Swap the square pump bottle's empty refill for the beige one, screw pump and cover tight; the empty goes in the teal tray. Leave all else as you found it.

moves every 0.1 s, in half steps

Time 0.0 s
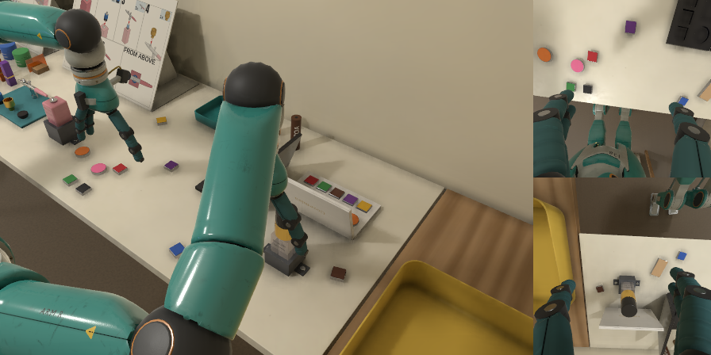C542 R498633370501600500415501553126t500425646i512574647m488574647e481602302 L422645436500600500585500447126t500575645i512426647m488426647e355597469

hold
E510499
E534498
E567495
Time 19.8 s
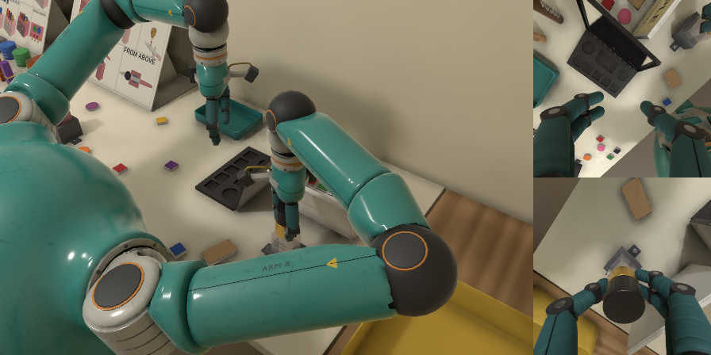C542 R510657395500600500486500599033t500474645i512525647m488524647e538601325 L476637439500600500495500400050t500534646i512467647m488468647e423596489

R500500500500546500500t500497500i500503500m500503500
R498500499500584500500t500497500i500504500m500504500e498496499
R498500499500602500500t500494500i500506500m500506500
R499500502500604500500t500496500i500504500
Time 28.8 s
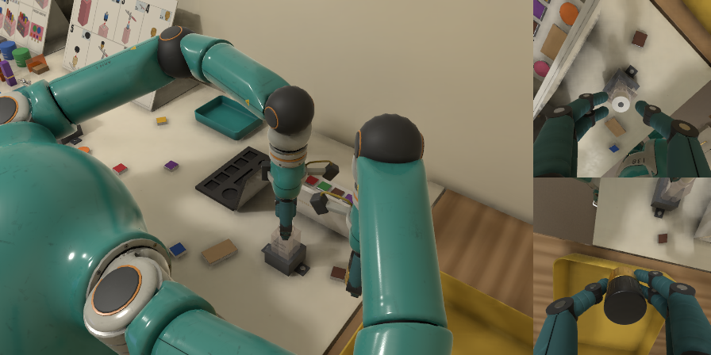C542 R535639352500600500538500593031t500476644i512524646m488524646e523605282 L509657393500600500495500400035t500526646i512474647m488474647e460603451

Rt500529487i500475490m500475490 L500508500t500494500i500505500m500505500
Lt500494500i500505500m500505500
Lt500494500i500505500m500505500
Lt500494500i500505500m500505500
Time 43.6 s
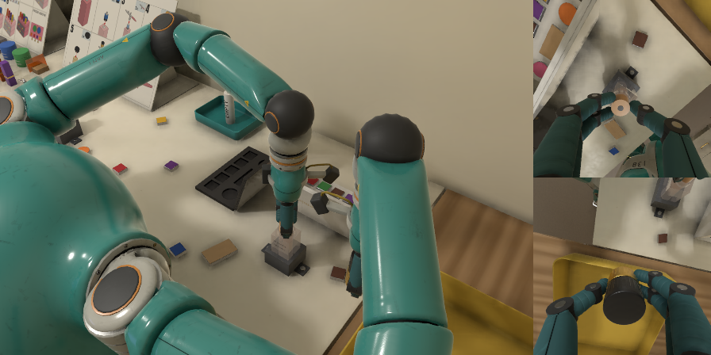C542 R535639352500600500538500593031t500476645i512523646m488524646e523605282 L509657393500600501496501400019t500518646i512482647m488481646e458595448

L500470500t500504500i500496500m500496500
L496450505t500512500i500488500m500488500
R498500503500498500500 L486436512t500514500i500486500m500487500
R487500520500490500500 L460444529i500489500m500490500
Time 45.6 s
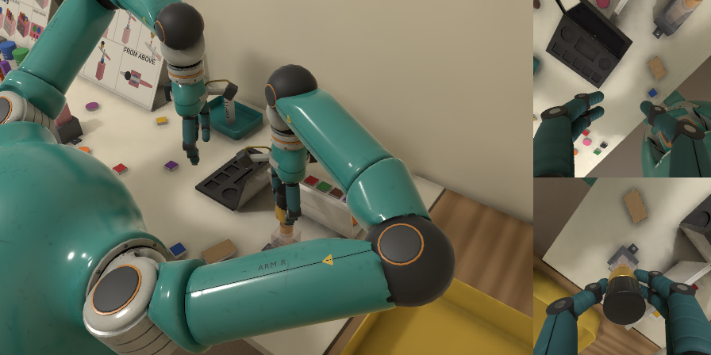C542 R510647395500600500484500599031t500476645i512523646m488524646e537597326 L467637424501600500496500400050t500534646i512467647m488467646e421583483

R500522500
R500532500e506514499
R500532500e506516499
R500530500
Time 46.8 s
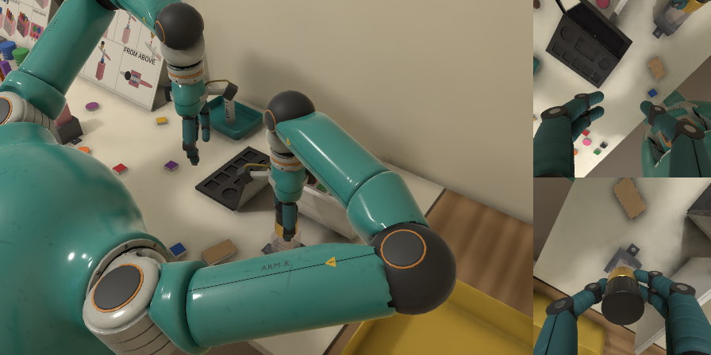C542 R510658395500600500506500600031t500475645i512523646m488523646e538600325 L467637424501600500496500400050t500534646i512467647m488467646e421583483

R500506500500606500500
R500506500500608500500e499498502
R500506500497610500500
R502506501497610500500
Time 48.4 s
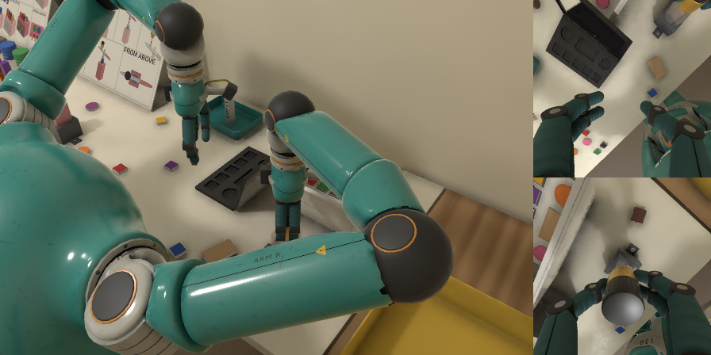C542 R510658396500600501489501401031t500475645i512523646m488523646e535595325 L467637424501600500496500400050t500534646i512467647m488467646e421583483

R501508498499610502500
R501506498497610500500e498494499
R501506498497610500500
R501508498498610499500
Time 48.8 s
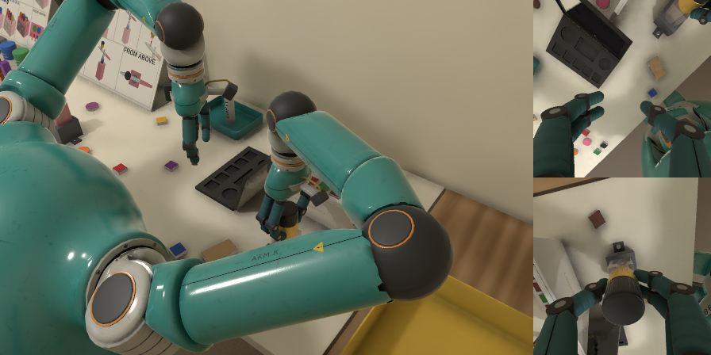C542 R510658395500600500421500439031t500475645i512523646m488523646e535593324 L467637424501600500496500400050t500534646i512467647m488467646e421583483

R501508498498610499500e498496499
R501506498497608500500e499498502
R501506498499610502500
R500508497498610499500
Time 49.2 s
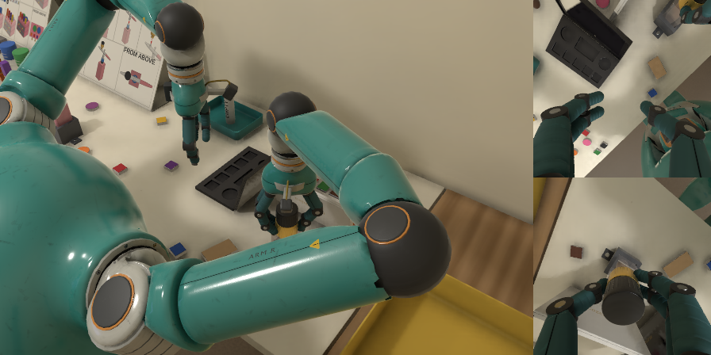C542 R510658395500600501401500514031t500475645i512523646m488523646e534591324 L467637424501600500496500400050t500534646i512467647m488467646e421583483

R500508497498608499500e497494500
R501506498497602500500e499498502
R501506498499566502500
hold
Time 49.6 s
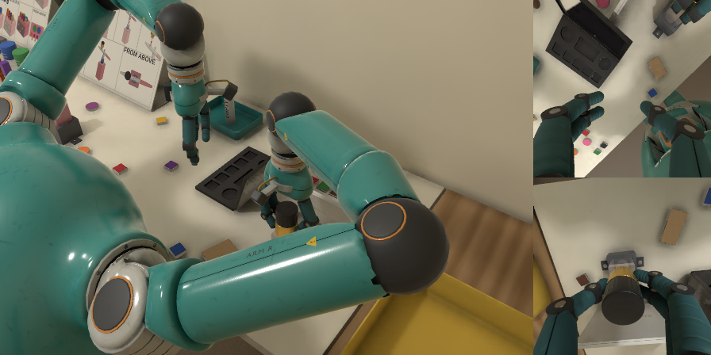C542 R510658395500600500425500566031t500475645i512523646m488523646e533590324 L467637424501600500496500400050t500534646i512467647m488467646e421583483

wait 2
Rt500516495i500488497m500487496
R500506500500498500500t500500501i500499500m500499500
R500506500500496500500t500499500i500501500m500501500
R501506498499488502500t500498500i500502500m500502500
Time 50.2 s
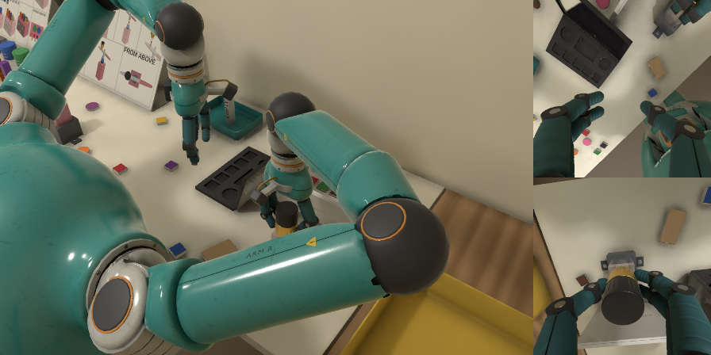C542 R510658395500600501424500565034t500473646i512524646m488525646e533590324 L467637424501600500496500400050t500534646i512467647m488467646e421583483

R501506498499454502500t500497499i500503500m500503500
R500504500500416500500t500495500i500506500m500505500
R499500502500396500500t500495500i500506500m500506500e508510503
R499498502500392500500t500497500m500504500
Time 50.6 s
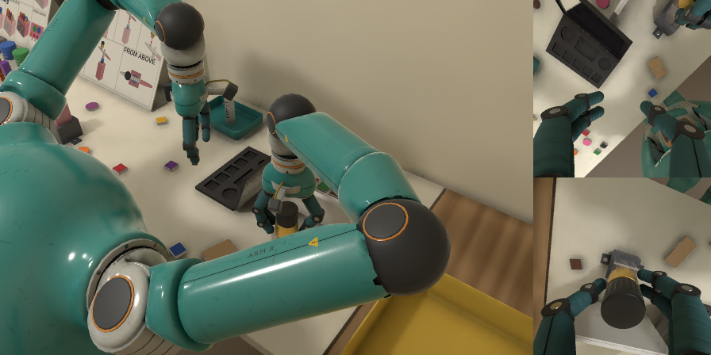C542 R510659395500600500402500518044t500469645i512530646m488530646e534591325 L467637424501600500496500400050t500534646i512467647m488467646e421583483

R502500501502392501500i500502500
R502500501502394501500e505510496
R500498500502394501500
R499498502500394500500
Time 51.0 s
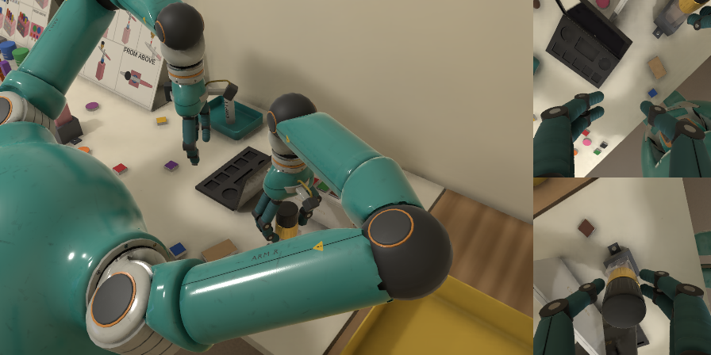C542 R510659395500600500418500442047t500467645i512532646m488531646e535593325 L467637424500600500496500400050t500534646i512467647m488467646e421583483

R499498502500394500500e505508504
R500500500502392501500
R498500499502394501500
R498500499502392501500e504508498
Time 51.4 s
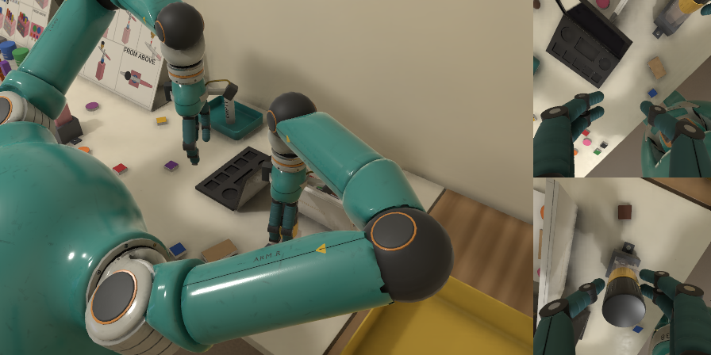C542 R510658395500600500483500401047t500467645i512532646m488531646e535594325 L467637424501600500496500400050t500534646i512467647m488467646e421583483

R498498499500392500500
R500498500500392500500
R499498502502392501500e504510501
R498500499502392501500
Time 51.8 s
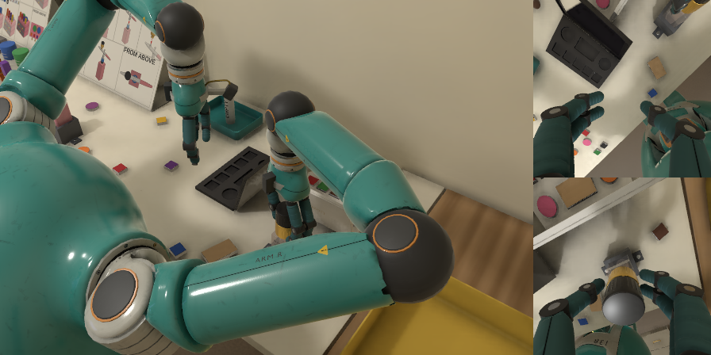C542 R510658395500600500551500414047t500467645i512532646m488531646e536596325 L467637424501600500496500400050t500534646i512467647m488467646e421583483

R500500497500394500500
R500500500500394500500e504508501
R500500500502394501500
R500500497502392501500
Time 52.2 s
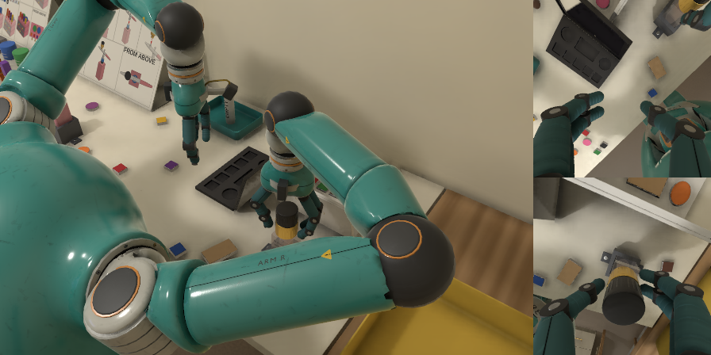C542 R509658395500600500599500485047t500467645i512532646m488531646e537598325 L467637424501600500496500400050t500534646i512467647m488467646e421583483

R500498497500392500500e503508500
R500498500500392500500
R502500501499394502500
R501500498502394501500e503510500
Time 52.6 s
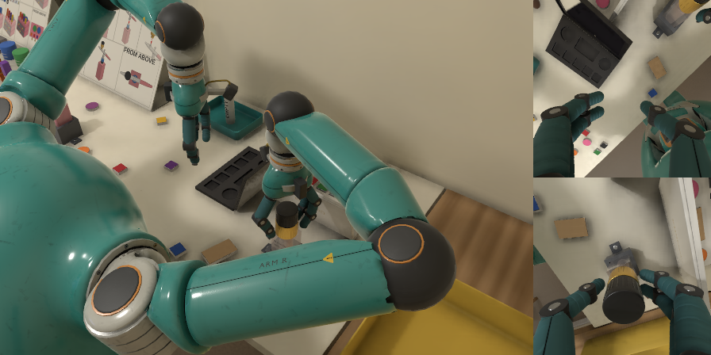C542 R510658395500600500580500561047t500467645i512532646m488531646e537599325 L467637424500600500496500400050t500534646i512467647m488467646e421583483

R501500498502392501500
R501498498500392500500
R500498500500392500500e503508502
R500500500500400500500
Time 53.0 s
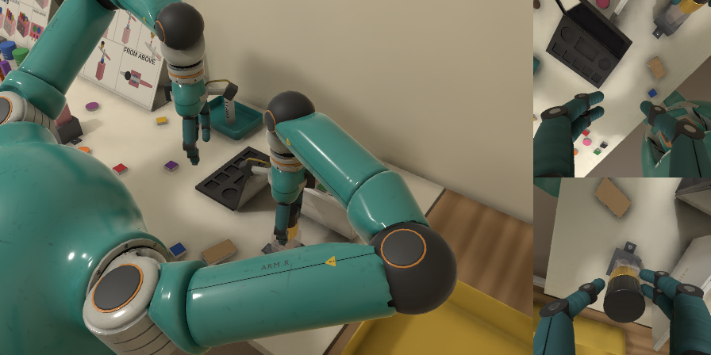C542 R510657395500600500512500599047t500467645i512532646m488531646e538600325 L467637424501600500496500400050t500534646i512467647m488467646e421583483

R500500500499438502500
hold
R500500500500496500500
hold
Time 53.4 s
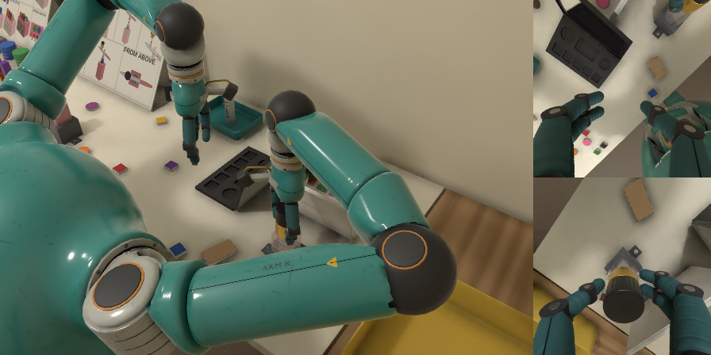C542 R510658395500600500484500599047t500467645i512532646m488531646e538601325 L467637424501600500496500400050t500534646i512467647m488467646e421583483

hold
Rt500504500i500497500m500496500
Ri500496500
Rt500504500m500496500
Rt500504500i500496500m500496500
Rt500504500i500496500m500496500
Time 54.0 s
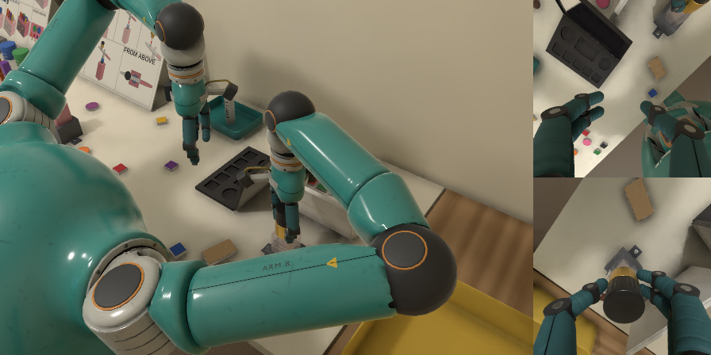C542 R510658395500600500484500599037t500473645i512527646m488527646e538601325 L467637424501600500496500400050t500534646i512467647m488467646e421583483

Rt500504500i500496500m500496500
Rt500504500i500496500m500501500
Rt500505498m500496499
Rt500517494i500488496m500487496
Rt500526489i500480493m500478493
R500500500500508500500t500521492i500484495m500483495
R500500500500546500500t500521492i500483495m500482495
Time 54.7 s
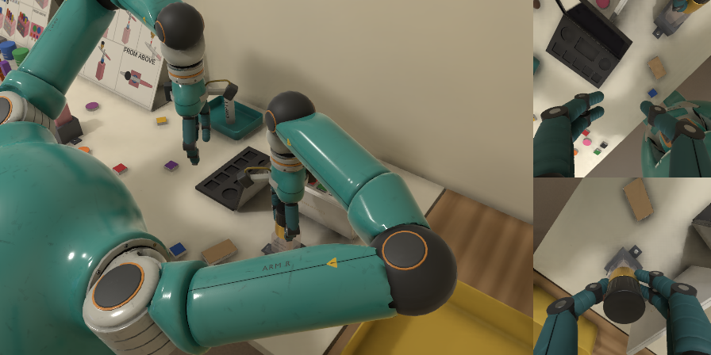C542 R510658395500600500486500599031t500476645i512524646m488525646e538601325 L467637424501600500496500400050t500534646i512467647m488467646e421583483

R499500502500584500500e499498502
R499500502500602500500
R499500502498606499500
R500500503498608499500e499494502
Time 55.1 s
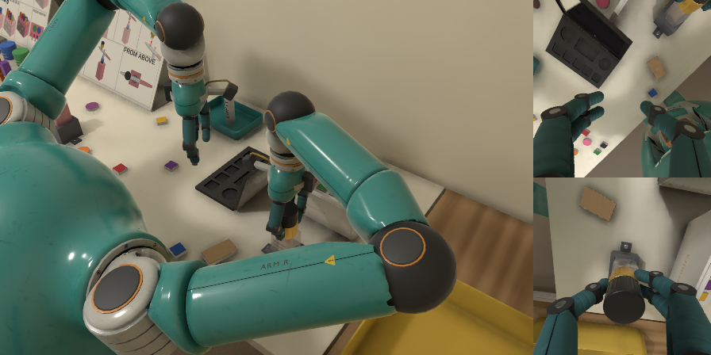C542 R509658395500600500553500585031t500476645i512524646m488525646e537599325 L467637424500600500496500400050t500534646i512467647m488467646e421583483

R500500503500608500500
R502500501500608500500
R502500501498608499500e499496502
R500500503498608499500
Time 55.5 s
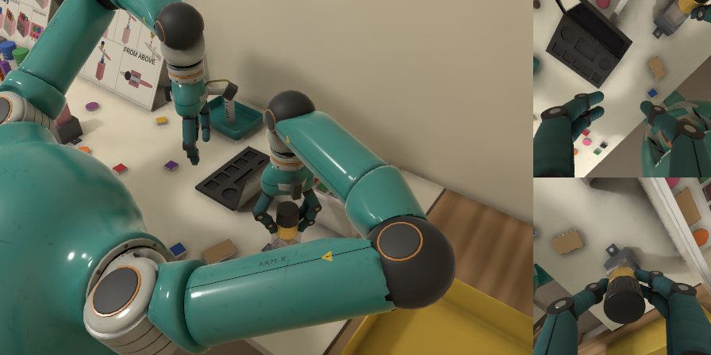C542 R509658395500600500598500521031t500476645i512524646m488525646e537598325 L467637424501600500496500400050t500534646i512467647m488467646e421583483

R500500503500608497500
R502500501501608498500e497494498
R502500501500608500500
R503500500498608499500
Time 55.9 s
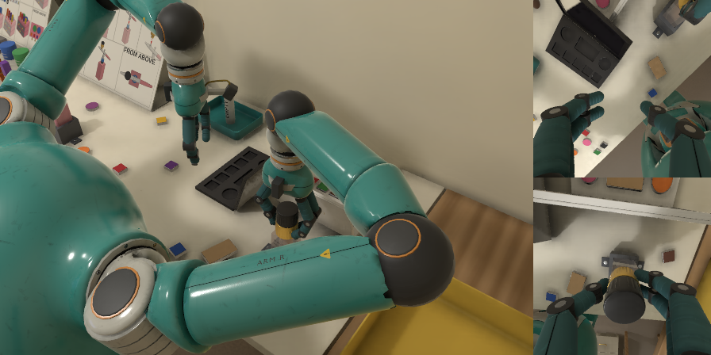C542 R510658396500600500583500444031t500476645i512524646m488525646e536597325 L467637424500600500496500400050t500534646i512467647m488467646e421583483

R502500501498606499500e497492500
R502502501500608500500
R503500500500608500500e498498499
R503500500498608499500t500522491i500483494m500481494
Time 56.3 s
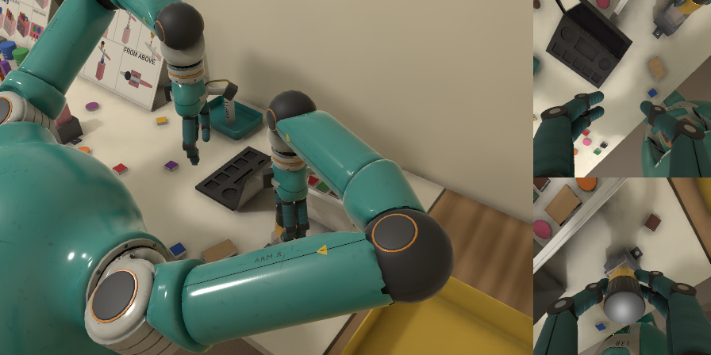C542 R510658396500600500518500402031t500476645i512524646m488525646e536595325 L467637424501600500496500400050t500534646i512467647m488467646e421583483

R503502500498608499500t500524491i500481494m500480494
R501500498498608499500e497494498
R501500498498608499500t500525490i500480494m500479493
R501500498498606499500i500480493
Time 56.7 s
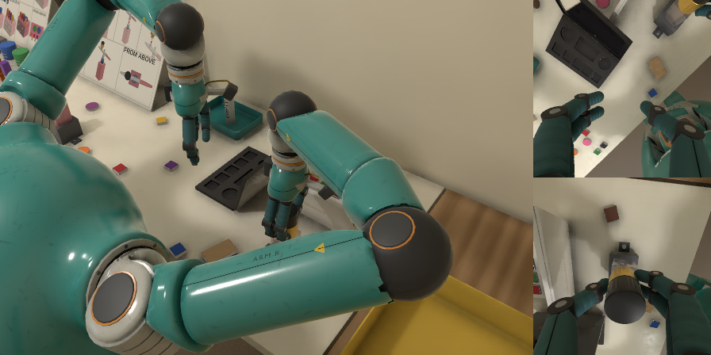C542 R510658396500600500442500418031t500477645i512524646m488525646e535594325 L467637424500600500496500400050t500534646i512467647m488467646e421583483

R501500498500608500500e498496496
R500500497500608500500
R500500497498608499500
R500500497498608499500
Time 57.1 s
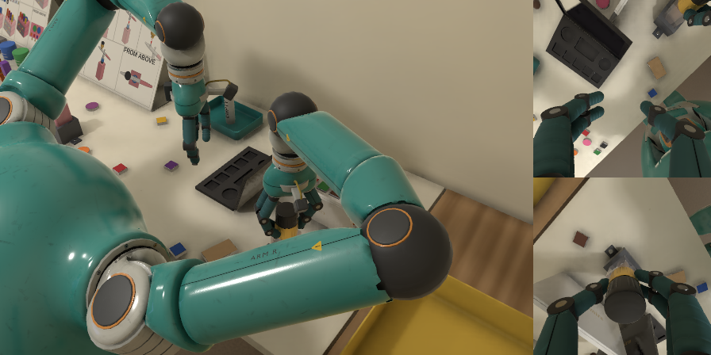C542 R510658395500600500403500475031t500477645i512524646m488525646e534592324 L467637424501600500496500400050t500534646i512467647m488467646e421583483

R500500497498608499500e497494498
R500500497500608500500
R498500499500602500500
R500500500500564500500
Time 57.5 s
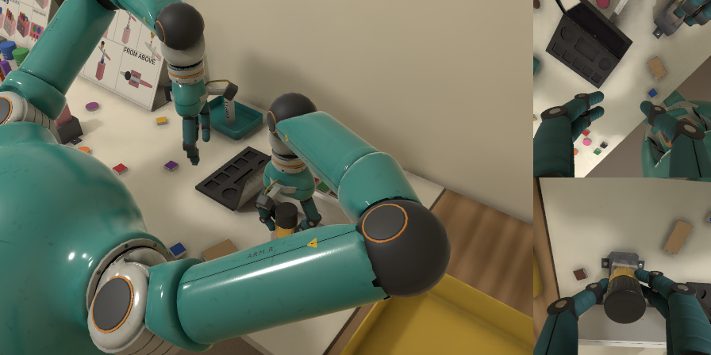C542 R510658395500600500419500559031t500477645i512524646m488525646e533590324 L467637424500600500496500400050t500534646i512467647m488467646e421583483

R500500500498522499500
Re503504502
R500500500500500500500
hold
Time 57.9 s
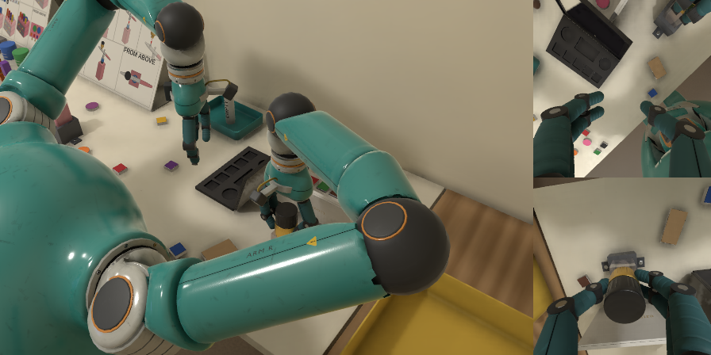C542 R510658395500600500425500567031t500477645i512524646m488525646e533590324 L467637424501600500496500400050t500534646i512467647m488467646e421583483

Rt500519493i500484495m500484495
R500500500500498500500t500507498i500495499m500494499
Rt500499500i500501500m500501500
R500500500500496500500t500498500i500502500m500502500
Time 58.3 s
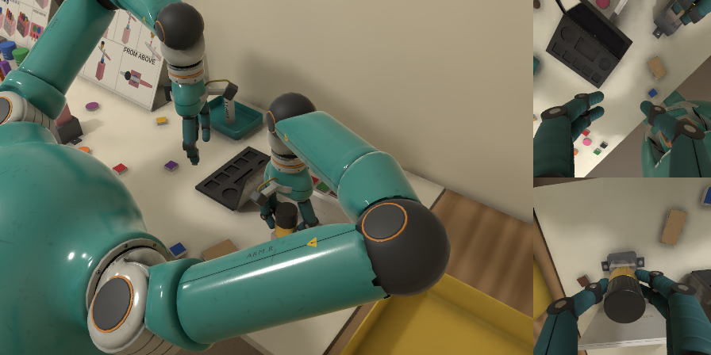C542 R510658395500600500425500566033t500475645i512525646m488526647e533590324 L467637424501600500496500400050t500534646i512467647m488467646e421583483

R500500500500488500500t500497500i500503500m500503500
R502496501500452500500t500496500i500504500m500504500
R502492501500414500500t500494500i500505500m500505500
R500490500500394500500e504508501
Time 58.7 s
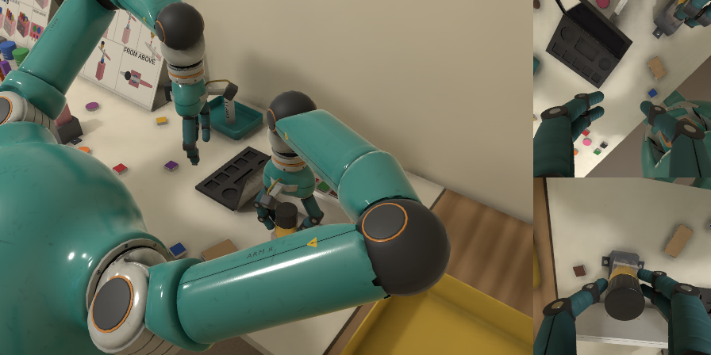C542 R510657395500600500407500536042t500471645i512529647m488530647e533590324 L467637424501600500496500400050t500534646i512467647m488467646e421583483

R500490500500390500500i500502500m500502500e506512502
R500490503502390501500e504510501
R499488502502390501500e502506504
R499488502500390500500e503504502
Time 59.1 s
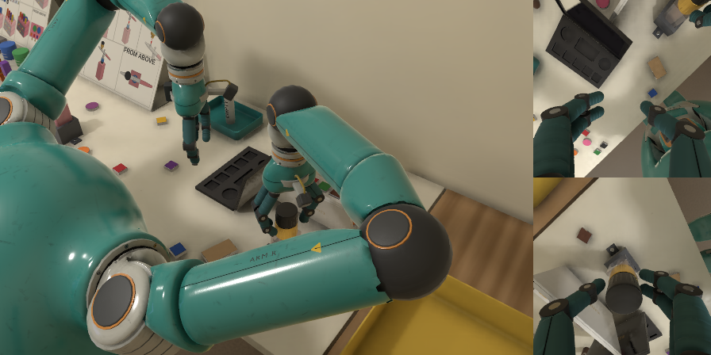C542 R510655395500600500410500457047t500468645i512531647m488532647e534592324 L467637424501600500496500400050t500534646i512467647m488467646e421583483

R500488500500390500500e503504502
R500490500500390500500e503506502
R499490502502390501500e502506501
R497490500500390500500e502504501
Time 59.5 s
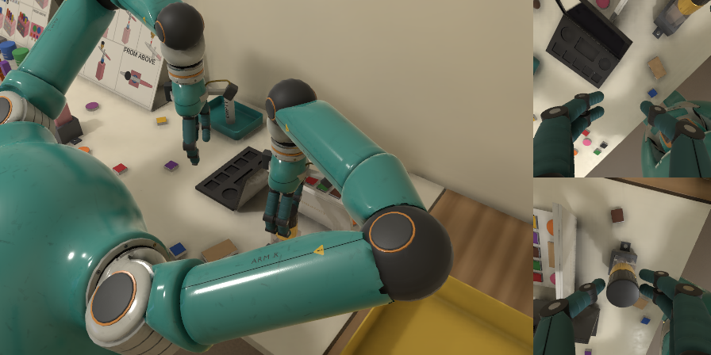C542 R510653395500600500470500405047t500468645i512531647m488532647e535593324 L467637424500600500496500400050t500534646i512467647m488467646e421583483

R498490499500398500500e502504501
R500494500500436500500
hold
hold
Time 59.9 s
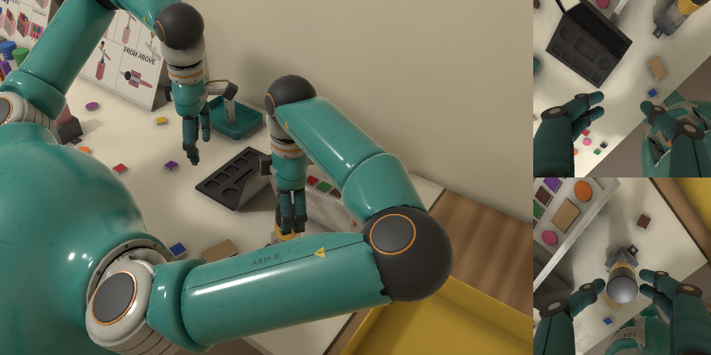C542 R510651395500600500518500402047t500468645i512531647m488532647e535594325 L467637424501600500496500400050t500534646i512467647m488467646e421583483

R500500500500500500500
hold
Rt500503500i500496500m500496500
Rt500504500i500495500m500495500
Rt500504500i500495500m500495500
Rt500504500i500495500m500495500
Rt500504500i500495500m500495500
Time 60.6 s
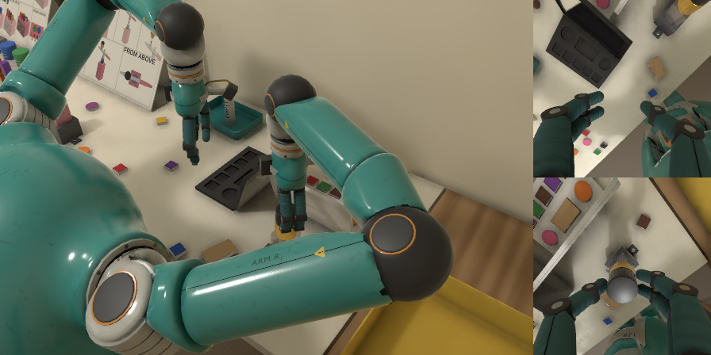C542 R510651395500600500518500402037t500472645i512526647m488527647e535594325 L467637424501600500496500400050t500534646i512467647m488467646e421583483

Rt500504500i500495500m500495500
Rt500499500i500495500m500495500
Rt500505499i500496499m500496499
Rt500518494i500488496m500487496
Rt500529488i500480492m500480492
R500500500500508500500t500531486i500477491m500477491
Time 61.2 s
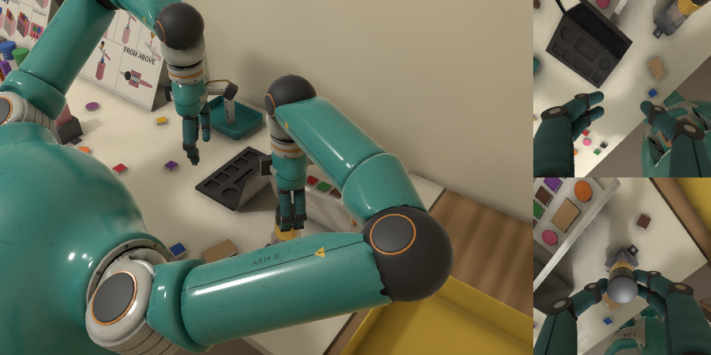C542 R510651395500600500518500402030t500475645i512522646m488523646e535594325 L467637424501600500496500400050t500534646i512467647m488467646e421583483

R500500500500544500500t500531486i500476491m500476491
R500500500500586500500
R500500500500606500500e498496499
R500500500500608500500
